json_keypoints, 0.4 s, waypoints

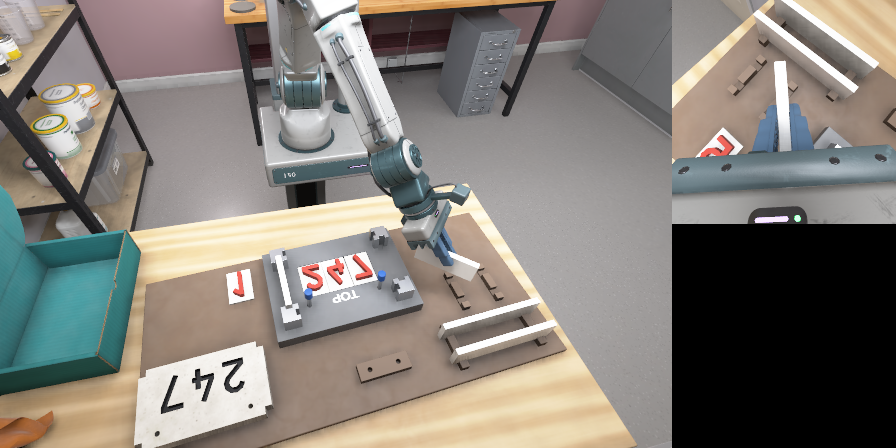R 592 203 132, 39 46 -80, 77 -64 0, 11. Base. Camera 953 -95 702, -64 13 -76, 20 98 0
{"arm": {"points": [546.0, 147.8, 227.4, 580.2, 213.4, 131.6, 604.3, 193.4, 131.6]}, "base": [0.0, 0.0, 0.000]}

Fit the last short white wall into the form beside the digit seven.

{"arm": {"points": [496.4, 120.3, 239.4, 558.9, 155.2, 142.5, 566.2, 136.3, 142.6]}}
